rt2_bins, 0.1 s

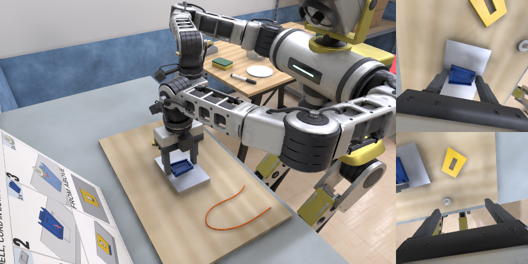R 362 -157 83, 0 0 -100, 8 -100 0, 103. L 463 -10 38, 0 0 -100, -100 -8 0, 65. Base. Camera 667 510 555, -35 -72 -60, -90 44 -1

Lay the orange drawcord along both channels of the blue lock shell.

0 128 128 128 128 128 128 16 128 129 137 128 128 130 105 128 128 128
